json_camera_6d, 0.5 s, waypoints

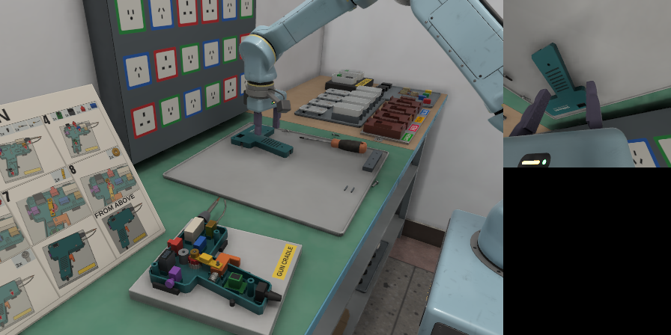R 20 -95 902, -1 89 46, -70 32 -64, 58. Base. Camera 414, 1 -89 -46
{"arm": {"position": [0.020, -0.095, 0.902], "rotation": [0.718, 0.328, -0.613, -0.695, 0.323, -0.642], "gripper": 0.058}, "base": [0.000, 0.000, 0.000]}

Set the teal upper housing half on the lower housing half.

{"arm": {"position": [0.031, -0.081, 0.962], "rotation": [0.720, 0.328, -0.611, -0.694, 0.326, -0.643], "gripper": 0.058}, "base": [0.000, 0.000, 0.000]}
